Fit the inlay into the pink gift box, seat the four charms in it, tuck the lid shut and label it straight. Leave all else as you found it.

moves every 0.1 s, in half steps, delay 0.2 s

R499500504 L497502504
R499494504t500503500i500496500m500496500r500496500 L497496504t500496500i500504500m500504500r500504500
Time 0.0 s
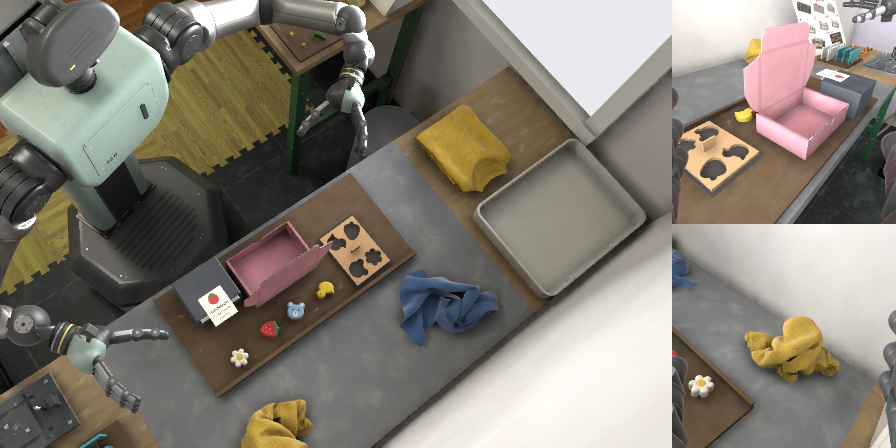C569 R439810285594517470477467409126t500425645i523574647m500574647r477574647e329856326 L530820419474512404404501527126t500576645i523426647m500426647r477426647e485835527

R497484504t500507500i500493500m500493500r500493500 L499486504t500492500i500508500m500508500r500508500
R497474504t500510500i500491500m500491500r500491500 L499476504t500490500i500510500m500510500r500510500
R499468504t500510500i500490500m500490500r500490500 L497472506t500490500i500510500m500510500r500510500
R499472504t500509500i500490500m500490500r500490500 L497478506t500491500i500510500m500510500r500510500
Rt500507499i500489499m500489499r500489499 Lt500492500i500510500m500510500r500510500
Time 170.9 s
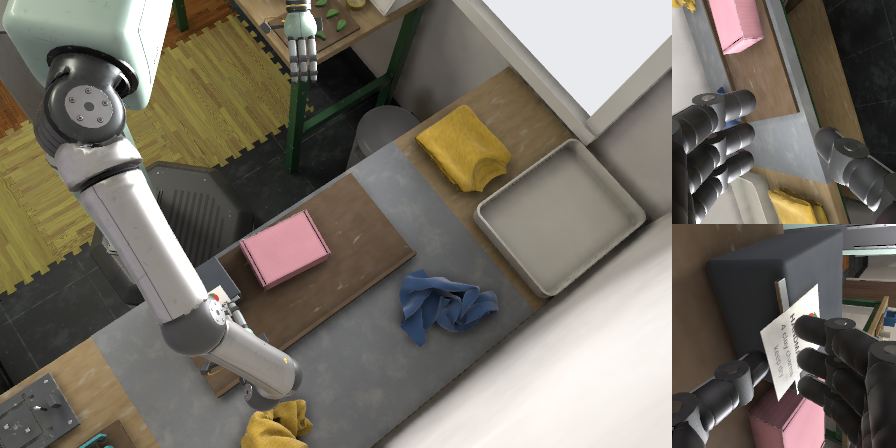C569 R471848317460554574474416548017t500482645i523515647m500516646r477515647e464740297 L512823464512562422499578562039t500529645i523473647m500473647r477472647e460727564

Rt500504500i500495500m500496500r500495500
Rt500504500i500495500m500496500r500495500
Rt500504500i500495500m500496500r500495500
Rt500504500m500496500
Rt500499500i500499499m500496500r500499499
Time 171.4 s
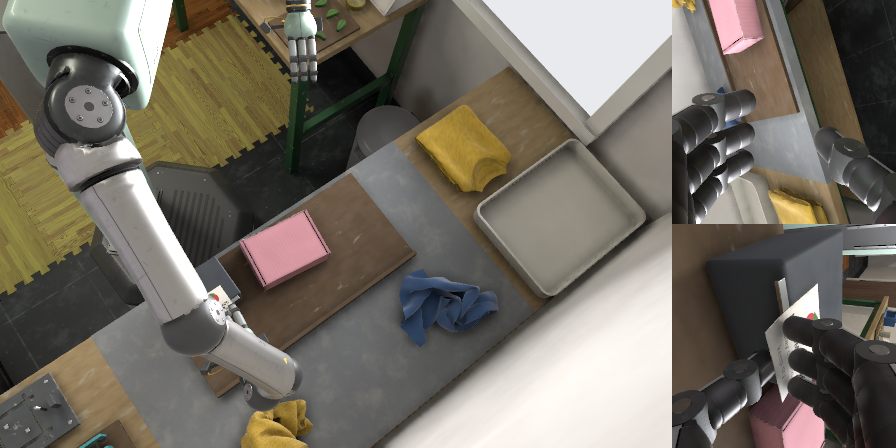C569 R471848317460555574474416548005t500487645i523508647m500510646r477508647e464740297 L512823464512562422499578562039t500529645i523473647m500473647r477472647e460727564

Rt500502499i500498499m500500499r500497499
Rt500505498i500496498m500499499r500496498
Rt500509496i500495498m500498499r500494498
hold
Rm500497499
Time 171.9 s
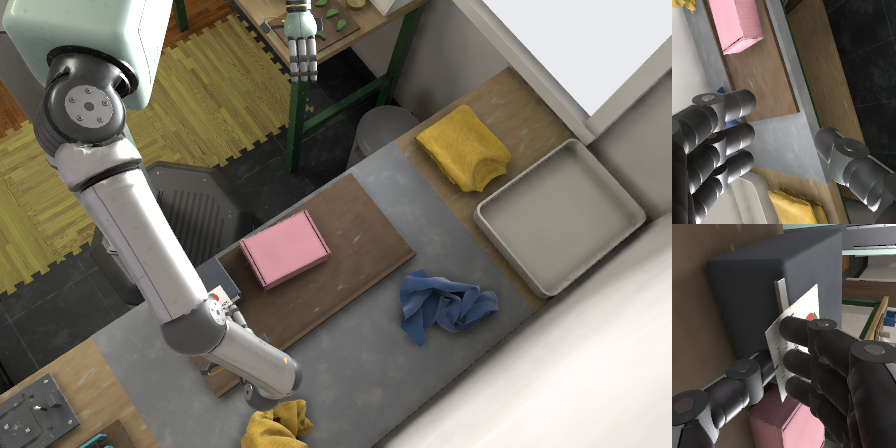C569 R471848317460554574474416548002t500488645i523506647m500507646r477507647e464740297 L512823464512562422499578562039t500529645i523473647m500473647r477472647e460727564

Rt500507497
hold
hold
R498482502
R503462494
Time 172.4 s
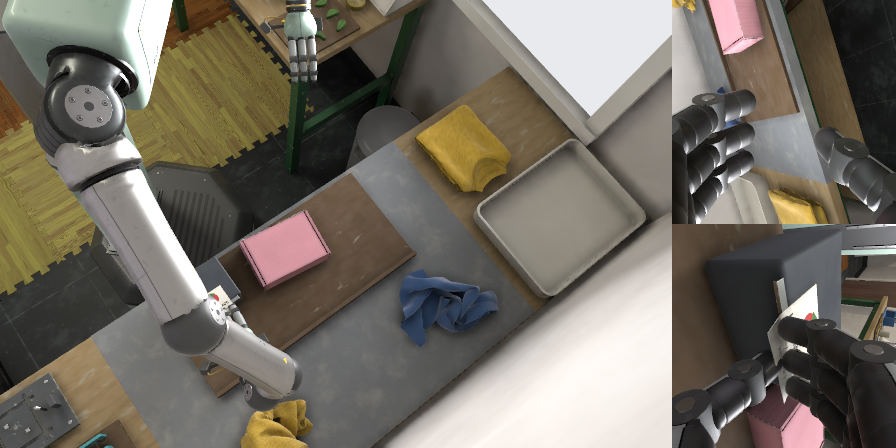C569 R471847317460554574474416548000t500490644i523505646m500506646r477506647e464740297 L512823464512562422499578562039t500529645i523473647m500473647r477472647e460727564

R508446485t500505498i500497499m500497499
R508440485m500496498r500498499
R508436485t500503499m500495498
R506442489i500499500
R500464498
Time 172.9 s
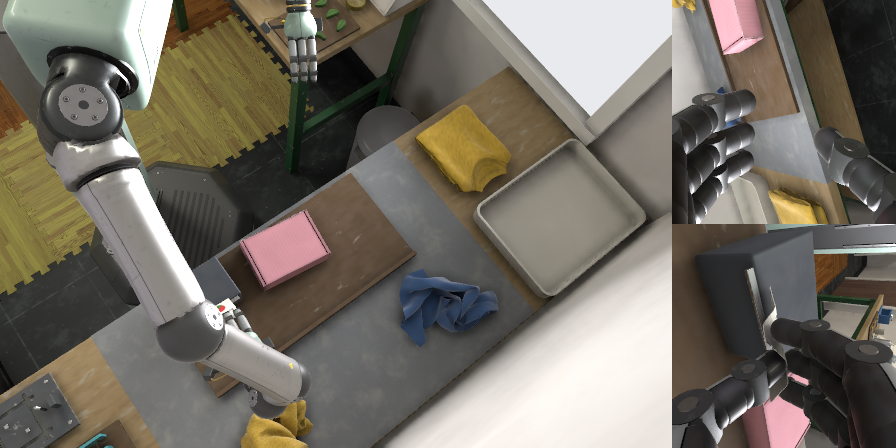C569 R475835313461555574474416548000t500493643i523501645m500507646r477501645e464732294 L512823464512562422499578562039t500529645i523473647m500473647r477472647e460727564

hold
Rr500499500
Rm500494498
R490500513500502502500
R496496528492514501500
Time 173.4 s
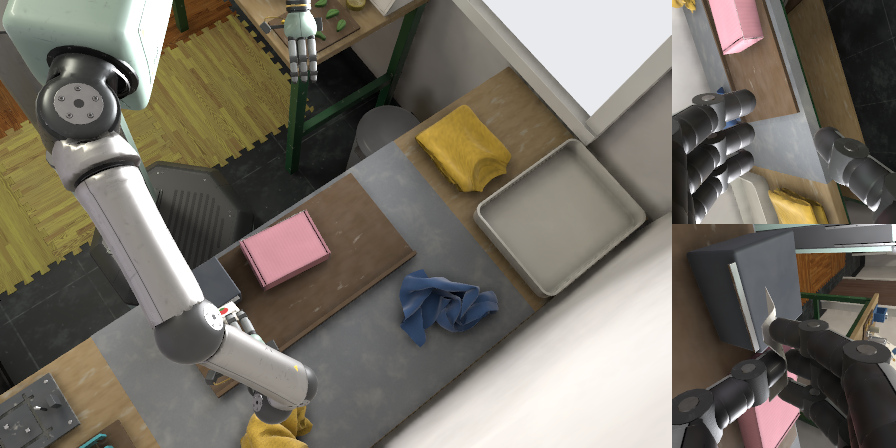C569 R476829311460555574474416548000t500492643i523500645m500507646r477500645e464726292 L512823464512562422499578562039t500529645i523473647m500473647r477472647e460727564

R506490543484528500500
R512486556480540499500i500499500
R522484572476552497500m500494497
R534484582476562497500
R544486585478568497500
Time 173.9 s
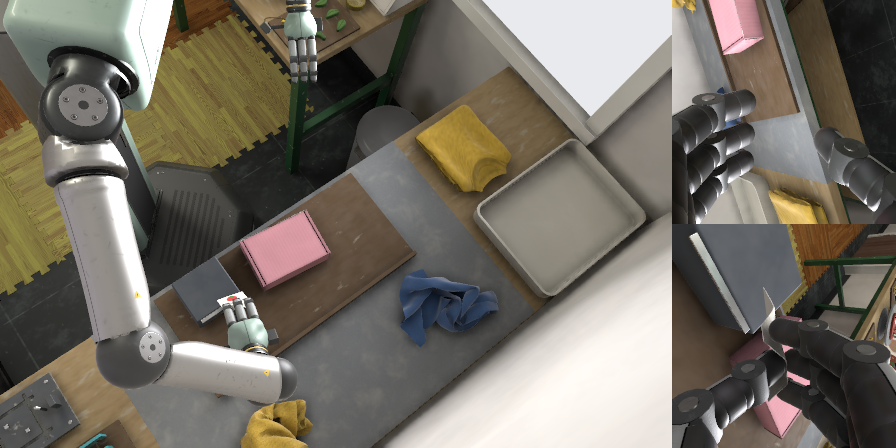C569 R480827320478564574487423563000t500492643i523500645m500506646r477500645e446723284 L512823464512562422499578562039t500529645i523473647m500473647r477472647e460727564

R552490588482570497500t500503499
R556494587488570496500
R556498585495568493500
R556502585497566492500
R559506583499564490500
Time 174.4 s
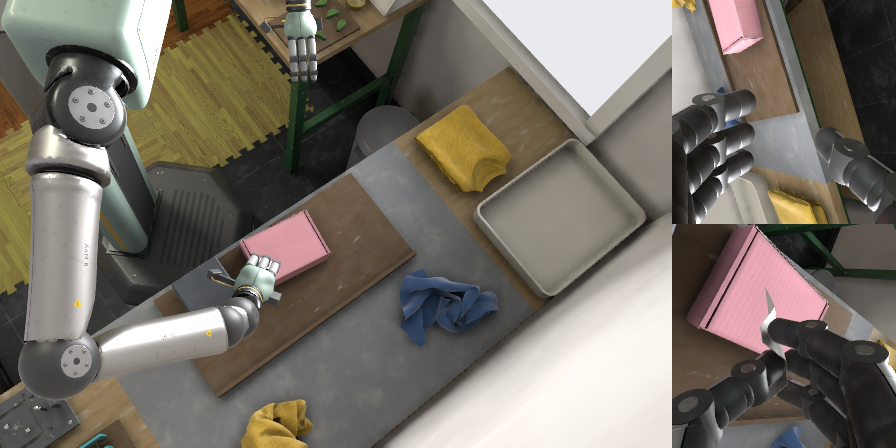C569 R494825343523576561529435570000t500492643i523500645m500506646r477500645e424717279 L512823464512562422499578562039t500529645i523473647m500473647r477472647e460727564

R561510580504562488500m500493497e558556515
R563514580506560487500e571570523
R565514578506558485500e576588535
R565518578508556485500e576602549
R566520574511552483500e571610565
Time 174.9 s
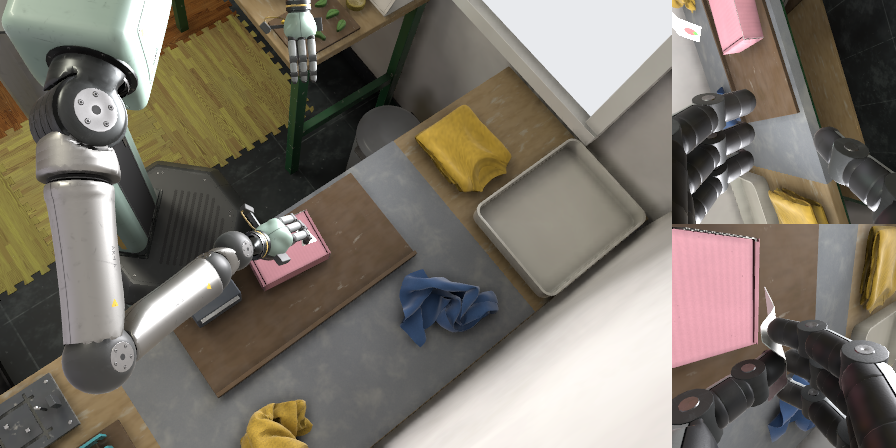C569 R512827363559571538557429543000t500492643i523500645m500506646r477500645e434728282 L512823464512562422499578562039t500529645i523473647m500473647r477472647e460727564

R561520568511546481500e563608578
R552520558509538481500e551594578
R536516544506528485500
R515508522
hold
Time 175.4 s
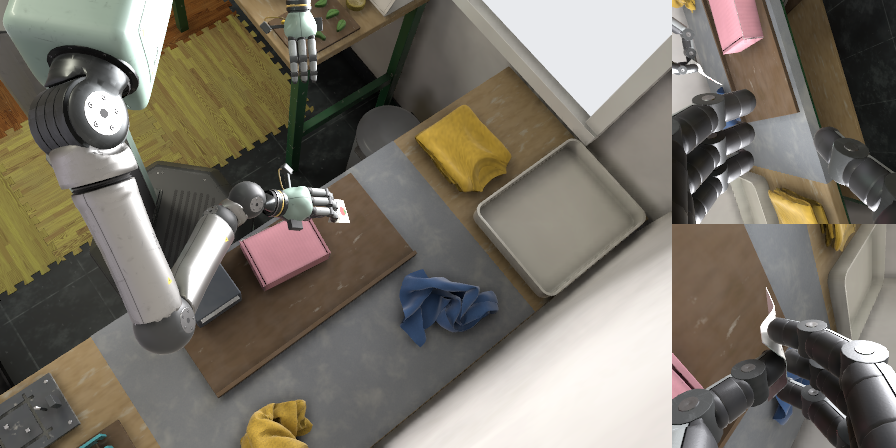C569 R530831379580558515557419510000t500492643i523499645m500506646r477500645e450756299 L512823464512562422499578562039t500529645i523473647m500473647r477472647e460727564

hold
hold
hold
R497500508t500503500
R497500510
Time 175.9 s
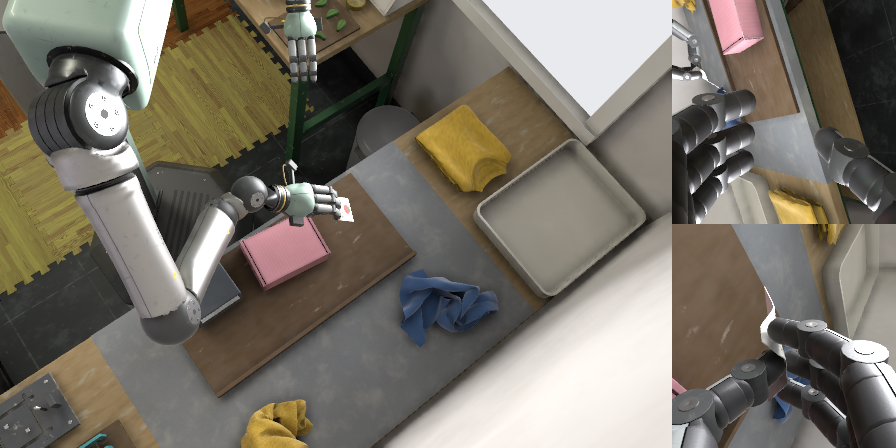C569 R531831380581557513556418508000t500492643i523499645m500506646r477500645e452761304 L512823464512562422499578562039t500529645i523473647m500473647r477472647e460727564

Rm500492496r500499500
Rt500503499i500499500
Rm500491496
Rt500504499r500499500
hold
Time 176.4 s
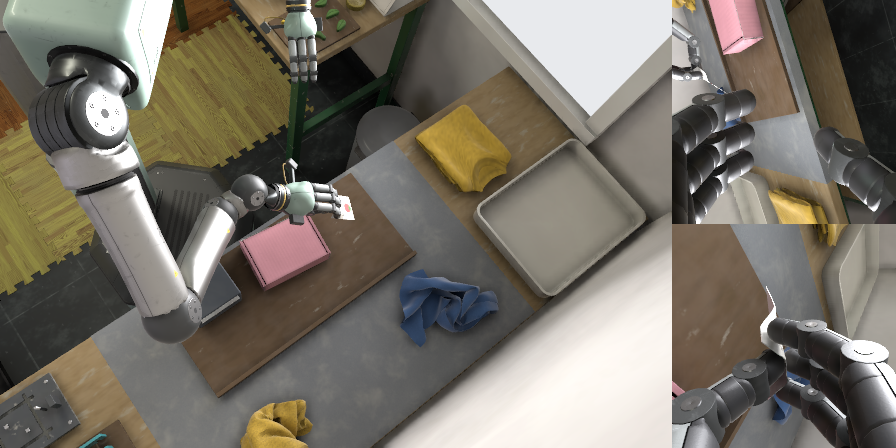C569 R531831381581557513556418508000t500492644i523499645m500506646r477499645e452761304 L512823464512562422499578562039t500529645i523473647m500473647r477472647e460727564

B500503495
B500509485
B500517473
B500524462
B500530452
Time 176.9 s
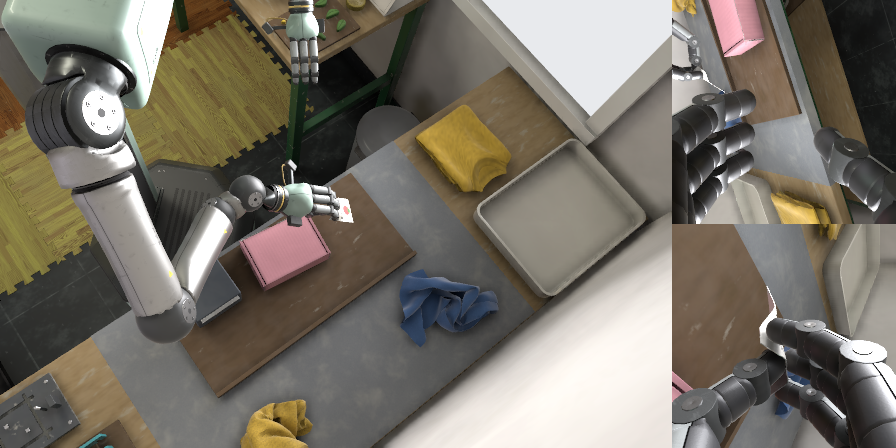C569 R530831379582557510556418507000t500493644i523499645m500506646r477499645e450761305 L513823463510562422501578562039t500529645i523473647m500473647r477472647e463727564

B500536443
B501541436
B501544429
B502546425
B502547423
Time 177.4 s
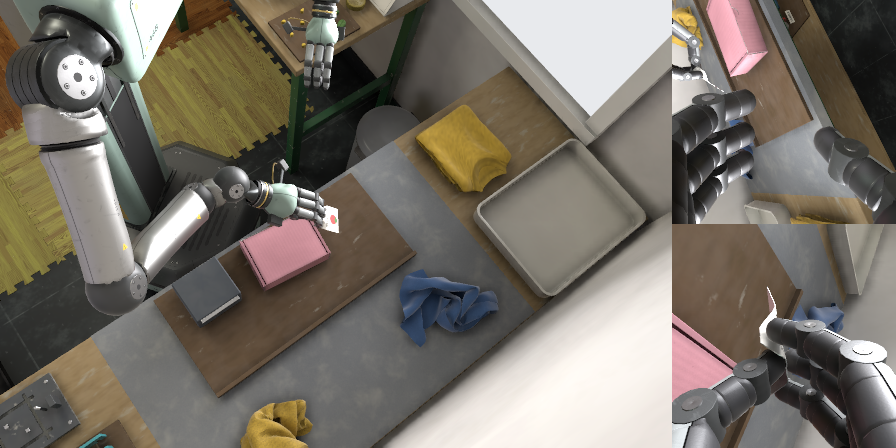C569 R521831375582556493556417495000t500493644i523499645m500506646r477499645e429761317 L522823460493562422514578561039t500529645i523473647m500473647r477472647e491727569

B502548422
B502547425
B502546427
B500544430
B499538439
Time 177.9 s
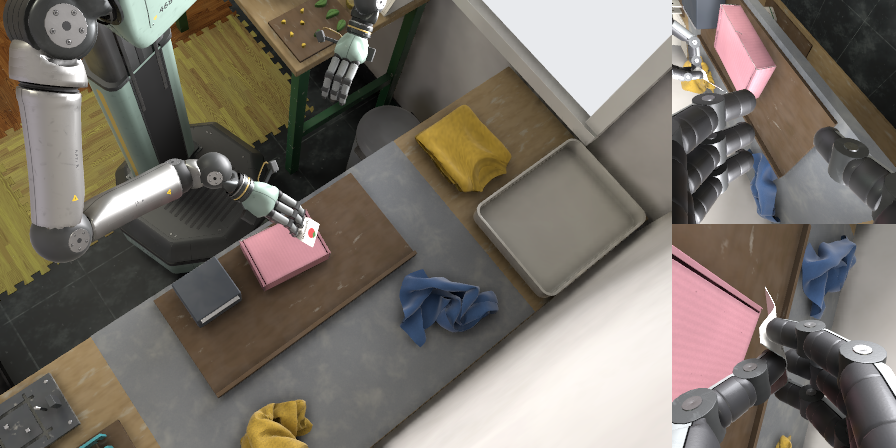C569 R509832369576557470553418479000t500493644i523499645m500506646r477499645e403761341 L534823451471562427530578554039t500529645i523473647m500473647r477472647e534727565

B499531448
B500526456
B501520466
R505502507500500500500 B501514478
B500507490
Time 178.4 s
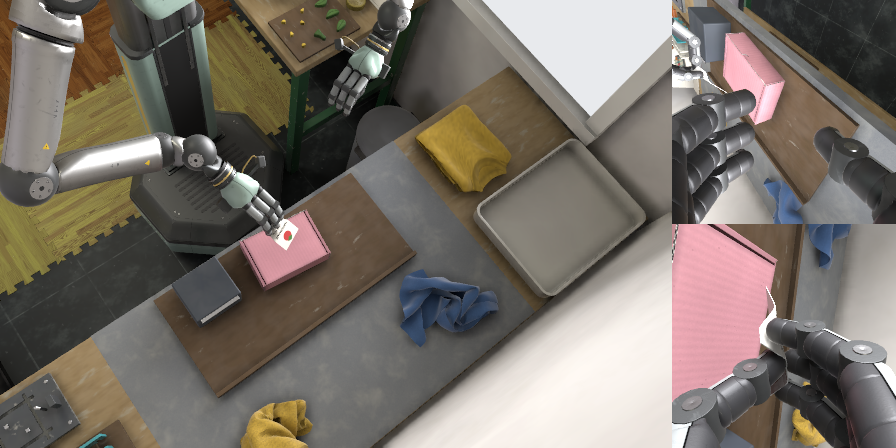C569 R495831369569556454547417469000t500493644i523499645m500506646r477499645e385760364 L537822444457562435541578547039t500529645i523473647m500473647r477472647e565727554

hold
hold
hold
hold
R503502507
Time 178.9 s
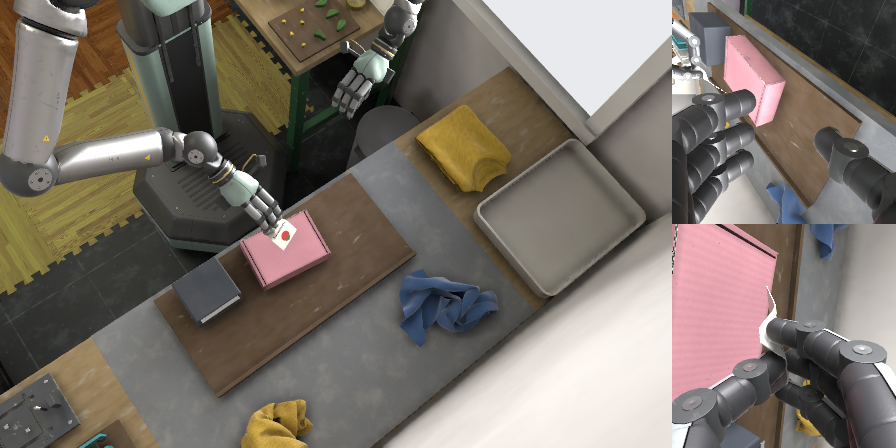C569 R495831370567557452546418467000t500493644i523499645m500506646r477499645e383761369 L539823443455562436543578545039t500529645i523473647m500473647r477472647e570727551

hold
hold
hold
hold
R506510501500518500500 L487508478505498507500
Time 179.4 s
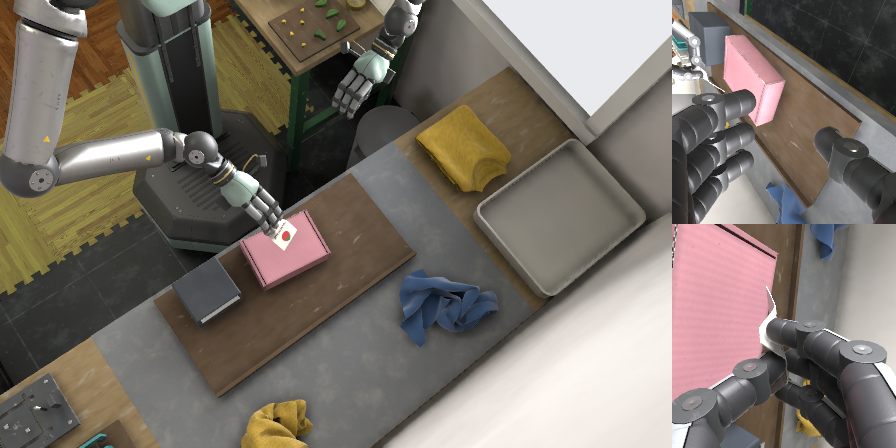C569 R495831370567557452546418467000t500493644i523499645m500506646r477499645e383761369 L539823443455562436542578545039t500529645i523473647m500473647r477472647e570727551

R518520501500538500500 L476520454510498516500
R528526502498546498500 L468532429515498522500
R526530500494546497500 L464540414520496527500
R520530503494538497500 L455544405522496531500
R511526506495528495500 L452546402524498532500
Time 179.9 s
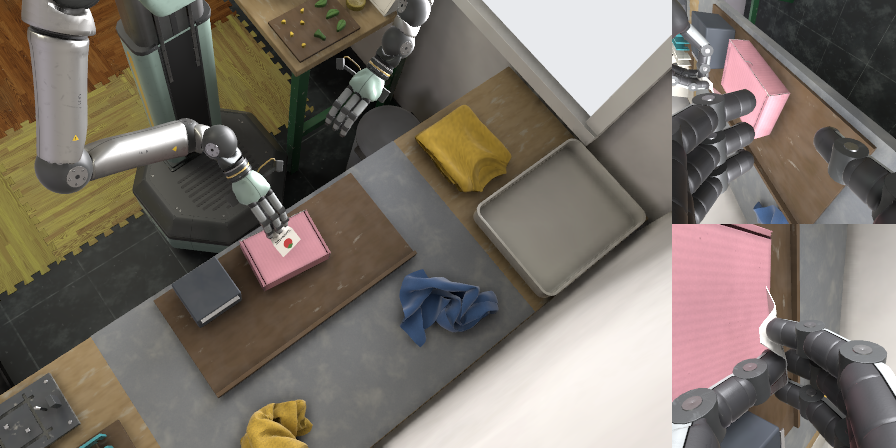C569 R499836368553556436535417457000t500493644i523499645m500506646r477499645e395771376 L534828431447561440531579553039t500529645i523473647m500473647r477472647e572735542

R503514505 L452544402524498530500
R497504506498506500500 L448544401526496530500
L451544406526496528500e458548334
L454544410525498526500e444538328
L467546435517500519500e439528354
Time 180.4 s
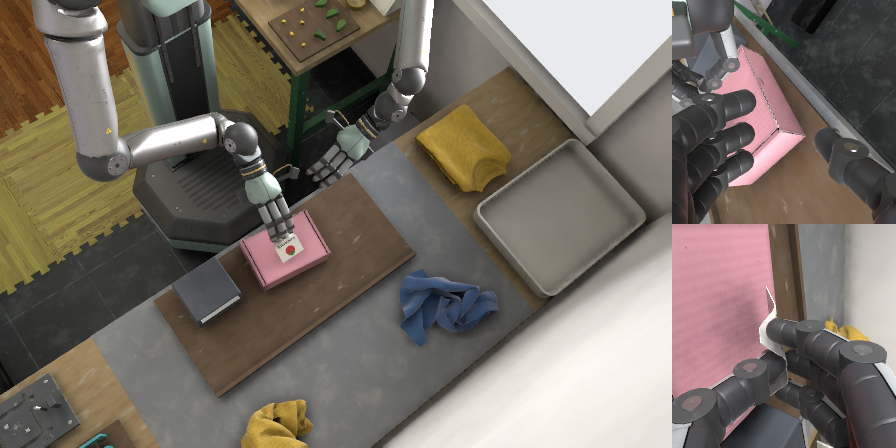C569 R501841368541553426526415454000t500493644i523499645m500506646r477499645e409780387 L522840404431554452505570571039t500529645i523473647m500473647r477472647e569755510

L475544462512500512500
L488526488
hold
L497502508500498500500
hold
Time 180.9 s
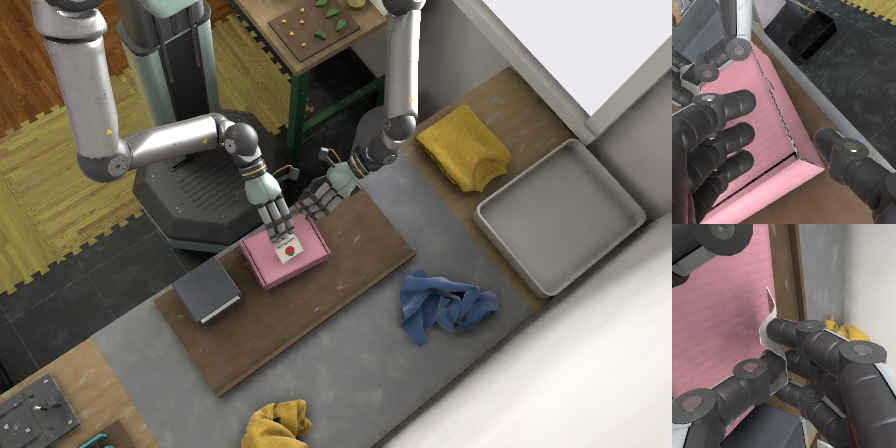C569 R501841367541553426526415454000t500493644i523499645m500506646r477499645e409781387 L516850390424550458497561579039t500529645i523473647m500473647r477472647e559761484

L495504505
L493510505
L493516505
L495518507
L495520507
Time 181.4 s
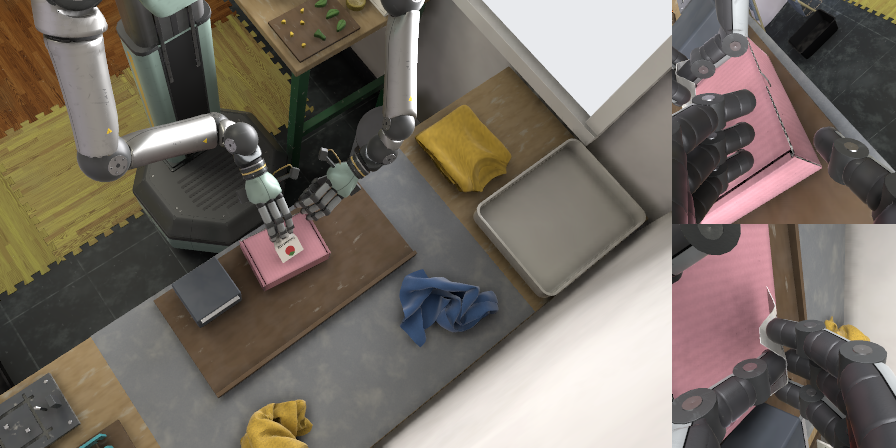C569 R501841367541553426526415454000t500493644i523499645m500506646r477499645e410781387 L516851390424550457496561579039t500529645i523473647m500473647r477472647e558762484

L493516507
L493512507
L495512507
L493514507r500501500
hold
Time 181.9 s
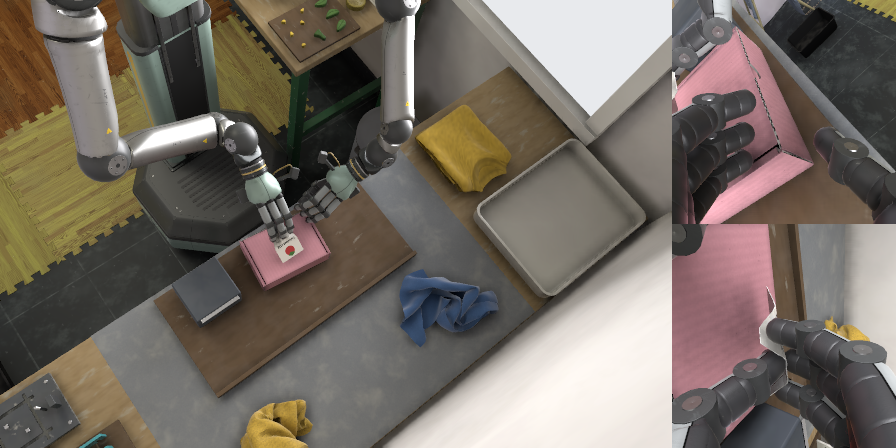C569 R501841367541553426526415454000t500493644i523499645m500506646r477499645e410781387 L516855390424550457496562579039t500529645i523473647m500473647r477471647e556764482

Lr500505499
L493510505
Lr500507499
Lr500508500
hold
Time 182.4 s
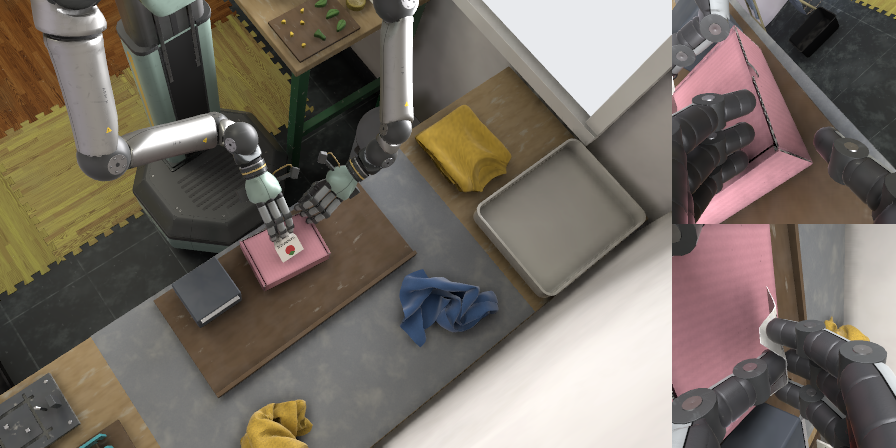C569 R501841368541553426526415454000t500493644i523499645m500506646r477499645e410780387 L516856390424549457496563578039t500529645i523473647m500473647r477469646e555764481

R501500504 Lr500509500
R502508502510498503500 Lr500510499
R504518503519498509500 L493512507r500510499
R502520500528500514500 Lr500511499
R502518500534500517500
R501512496534500519500e447518529 Lr500512498
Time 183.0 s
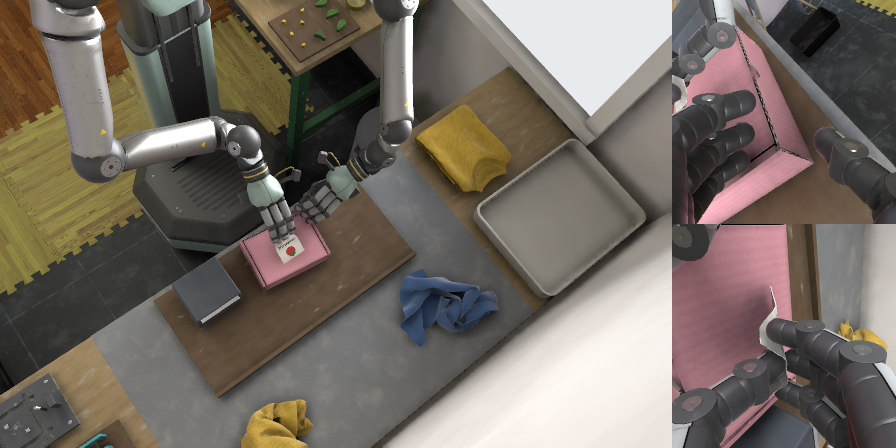C569 R502843368540559430529420448000t500493644i523499645m500506646r477499645e407779385 L516856390424549456496563578039t500529645i523473647m500473647r477470647e555764481

R499506496534500519500e463536559 Lr500513498
R497504495532498517500
R497506495534498517500 L493510509r500513498
R498506498534498519500 Lr500514498
R499506494535500521500
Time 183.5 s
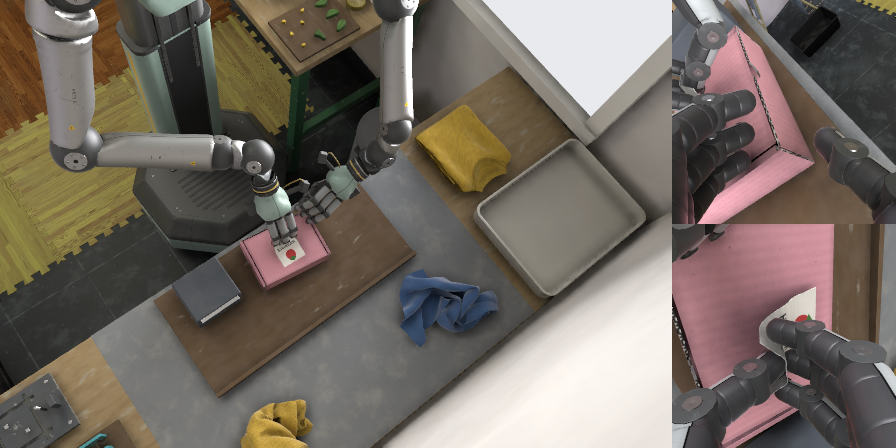C569 R502847367527584452541445427000t500493645i523499645m500506646r477499645e396783392 L516856390424549456496563577039t500529645i523473647m500473647r477470647e555764481

R499506494539500522500 Lr500514497
R501506496539500522500 Lr500514497
R501504494539500522500 Lr500515497
R503502492539500522500
R505500497536500519500
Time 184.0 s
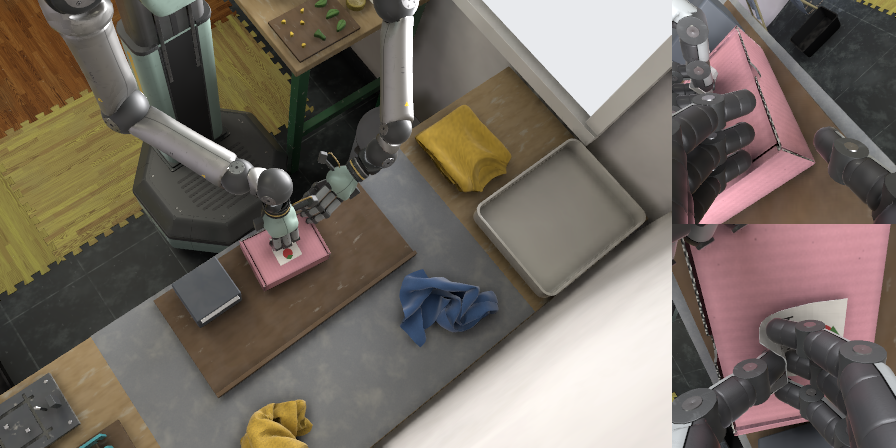C569 R502849366506599489549487414000t500493645i523499645m500506646r477499645e414793420 L516855390424549456496563577039t500529645i523473647m500473647r477471647e555764481

R502498500521500511500 Lr500516496
hold
hold
Lr500516496
hold
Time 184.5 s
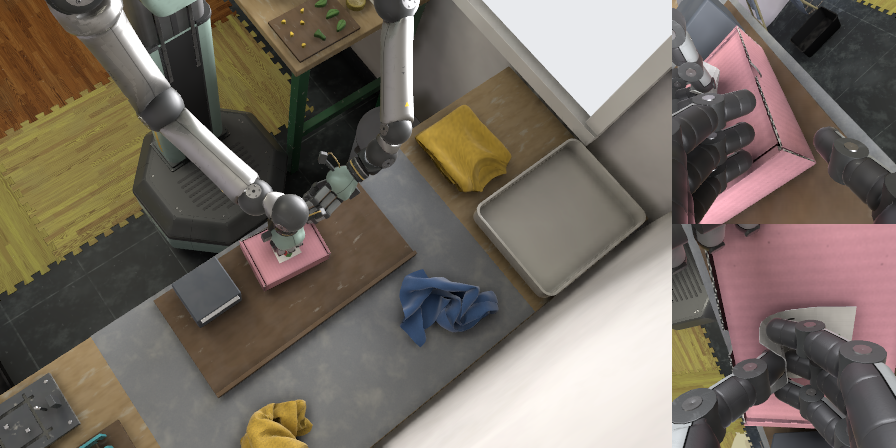C569 R503849366495599510549511414000t500493645i523499645m500506646r477499645e432789420 L516855390424549456496563577039t500529645i523473647m500473647r477472647e555764481

Lr500516496
R496502497
R495502495 Lr500517496
R495502495
hold
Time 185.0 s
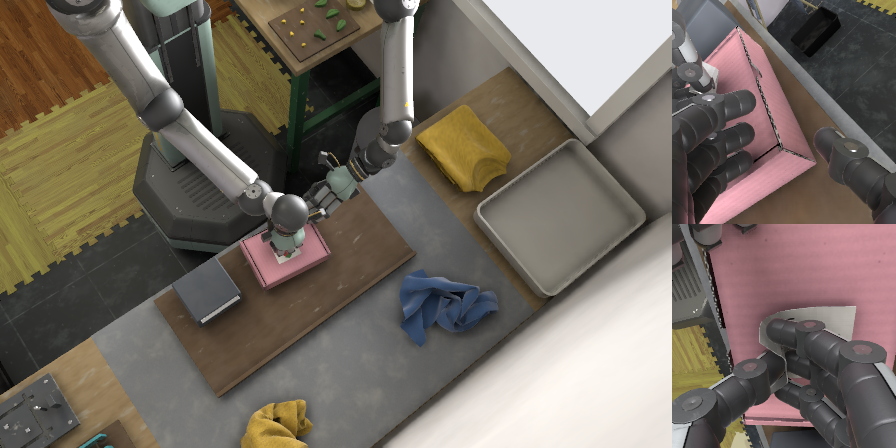C569 R502849365495599509549510413000t500493645i523499645m500506646r477499645e432789420 L516855390424549456496563577039t500529645i523473647m500473647r477472647e555764481

hold
R500502502
R506502501500498500500
R510502501500496500500
R508506503500496500500 Lr500518495
R501510504
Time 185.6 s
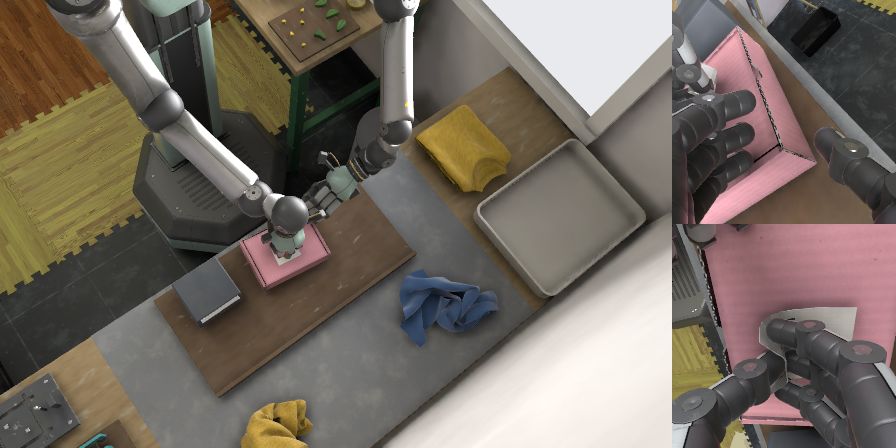C569 R502849365495599509549510413000t500493645i523499645m500506646r477499645e432789419 L516855390424549456496563577039t500529645i523473647m500473647r477472647e555764481

R497512504
R496512501
hold
hold
R496500501
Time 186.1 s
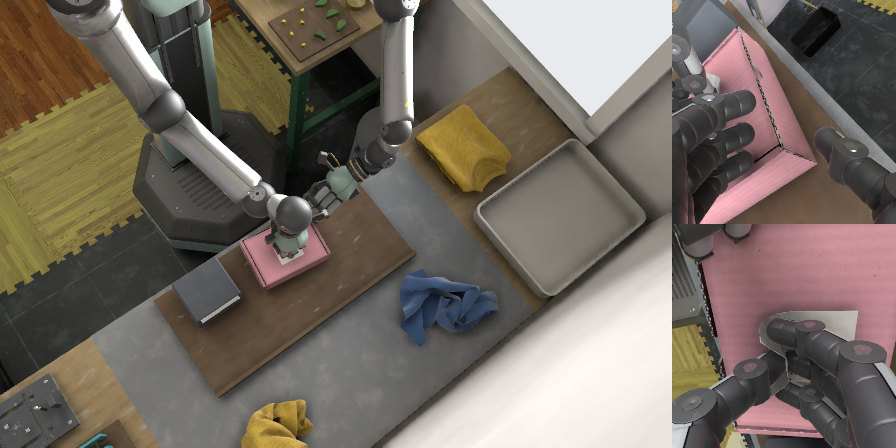C569 R504850365495599509551510415000t500493644i523499645m500507646r477499645e433789419 L516855390424549456496563577039t500529645i523473647m500473647r477472647e555764481

Lr500518495
hold
hold
R498502502i500499500r500499500
R498504502t500501500m500496499
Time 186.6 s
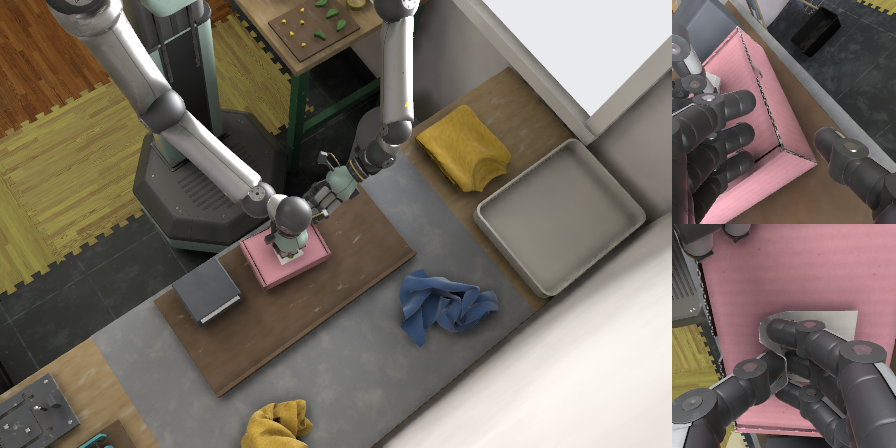C569 R504850365495599509551510415000t500492645i523499645m500506646r477499645e433789419 L516855390424549456496563577039t500529645i523473647m500473647r477473646e555764481

R496508501t500499500i500501500m500501500r500501500
R496508501 Lr500518496
Rt500498500i500502500r500502500
Ri500502500m500501499r500502500
Rt500495501i500503500m500502500r500503500
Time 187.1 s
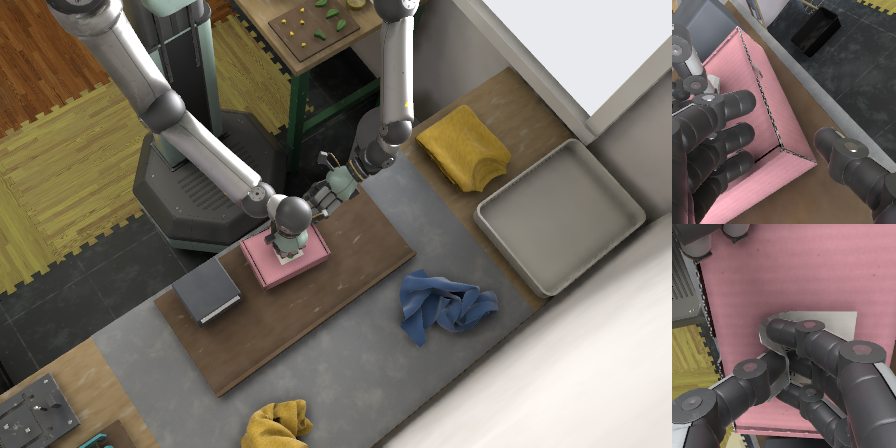C569 R504851365495599509551510415000t500493644i523499645m500508647r477499645e433789419 L516855390424549456496563577039t500529645i523473647m500473647r477473646e555764481

Rt500491501i500508501m500506500r500508501
Rt500486501i500514501m500509500r500514501
Rt500481501i500515501m500511500r500515501 Lr500518495
Rt500478500i500516501m500512500r500516501
Rt500478499i500515501m500512500r500515501
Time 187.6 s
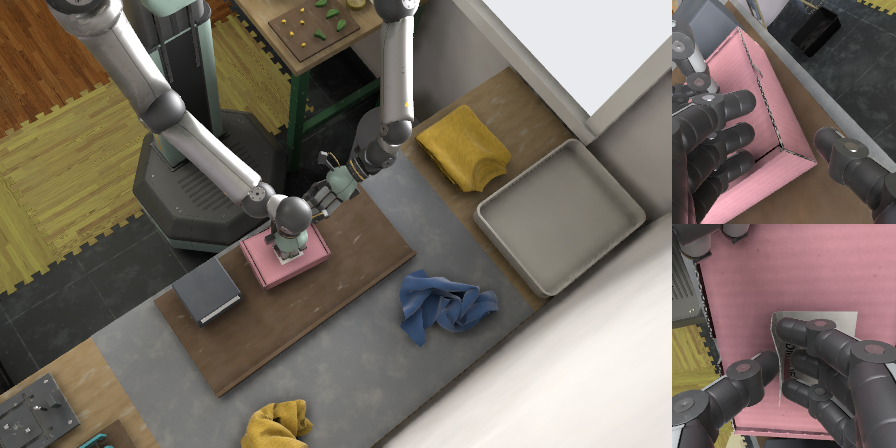C569 R504851365495599509551510415009t500487644i523507645m500513646r477507645e433789419 L516855390424549456496563577039t500529645i523473647m500473647r477473647e555764481

Rt500479498i500514500m500512500r500514500
Rt500482498i500512500r500512500
Rt500486499i500507500r500507500
Rt500501501i500503500m500502500 Lr500518495
R498502502t500508502
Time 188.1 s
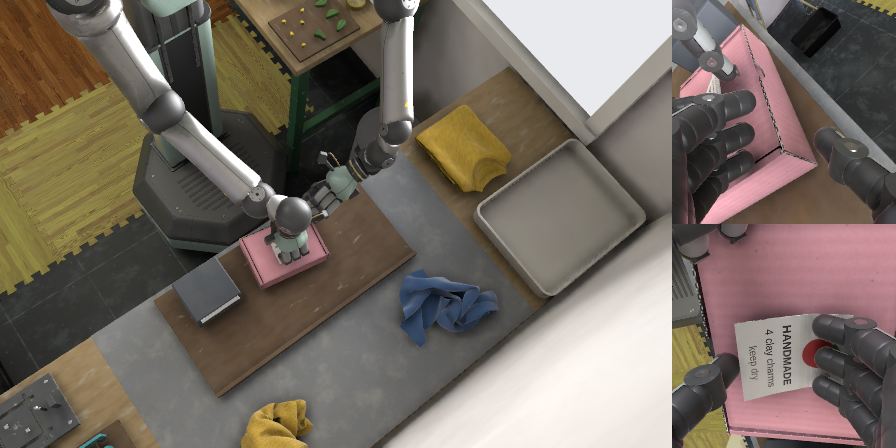C569 R504851365495599509551510414053t500459643i523528646m500529646r477528646e433789419 L516855390424549456496563577039t500529645i523473647m500473647r477473647e555764481

Rt500513502
Rt500505501i500497500m500498500r500498500
Rt500511498i500493499m500493499r500494499
Rt500516496i500490498m500490498r500491498
R498500502t500513497i500494499m500494499r500494499
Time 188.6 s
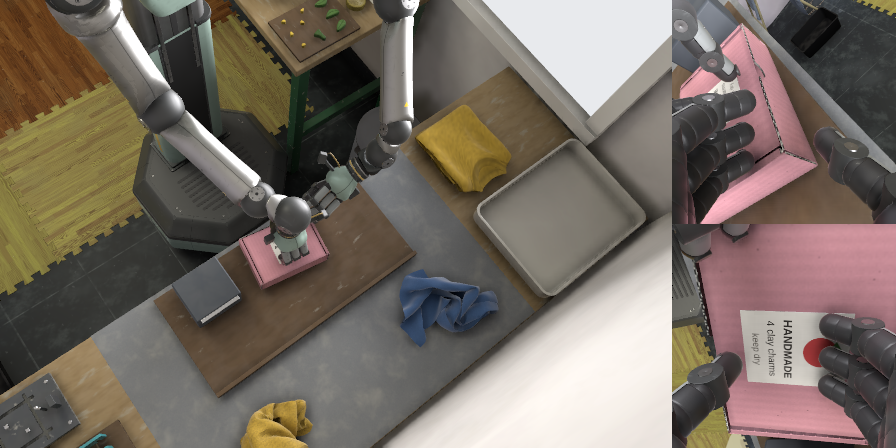C569 R504851365495599509551510414050t500464645i523531646m500531646r477530646e433789419 L516855390424549456496563577039t500529645i523473647m500473647r477473647e555764481

Rt500497501i500506501m500506501r500506501
Ri500508502m500508502r500508502
hold
hold
hold
